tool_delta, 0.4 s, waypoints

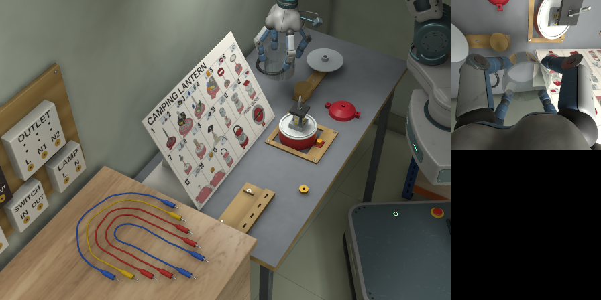R 126 1185 1489, -9 99 -13, -96 -12 -24, 86, tips 0 -52 157, 53 0 157, 0 53 157, -53 0 157. Base. Camera 1370, -2 73 68, 100 3 0

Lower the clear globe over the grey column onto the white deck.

R637497461501501500485t500511498i481500496m500481497r519500496 B500500500
